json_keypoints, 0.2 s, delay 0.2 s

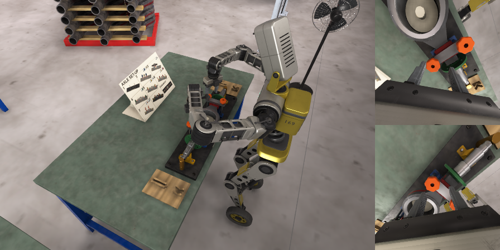R 400 -85 1020, 0 0 -100, -56 -83 0, 56. L 404 186 1023, 0 0 -100, -66 75 0, 56. Base. Camera 56 985 1933, 29 -61 -74, -90 -44 1
{"right": {"points": [400.1, -84.5, 1139.7, 421.1, -53.1, 1019.7, 379.0, -115.9, 1019.7]}, "left": {"points": [403.1, 185.7, 1143.0, 378.3, 214.4, 1023.0, 428.9, 157.4, 1023.1]}, "base": [0.0, 0.0, 0.000]}

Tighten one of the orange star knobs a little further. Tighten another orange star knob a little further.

{"right": {"points": [377.1, -83.8, 1141.6, 371.9, -46.6, 1021.5, 382.5, -121.5, 1021.7]}, "left": {"points": [376.0, 186.3, 1151.5, 340.1, 198.5, 1031.5, 412.3, 174.0, 1031.6]}, "base": [0.2, 0.0, 0.000]}
